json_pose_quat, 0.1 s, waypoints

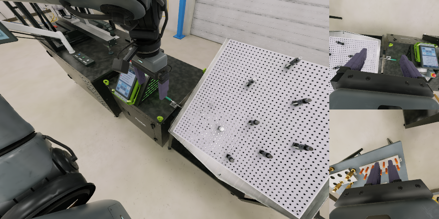R 315 -722 978, 0 0 -100, 100 -9 0, 24. L 383 261 1408, 0 0 -100, 0 100 0, 94. Base. Head 42 56. Camera 212 48 1675, 41 37 -83, 67 -74 0
{"right": {"position": [0.315, -0.722, 0.978], "rotation": [0.001, -0.737, -0.676, 0.002], "gripper": 0.024}, "left": {"position": [0.383, 0.261, 1.408], "rotation": [0.001, 0.000, 1.000, -0.001], "gripper": 0.094}, "base": [0.000, 0.000, 0.000], "head": [0.738, 0.983]}

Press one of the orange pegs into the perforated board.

{"right": {"position": [0.315, -0.723, 0.978], "rotation": [-0.001, -0.736, -0.676, -0.001]}, "left": {"position": [0.383, 0.261, 1.407], "rotation": [0.000, 0.000, 1.000, 0.000]}, "base": [-0.001, -0.003, 0.057]}
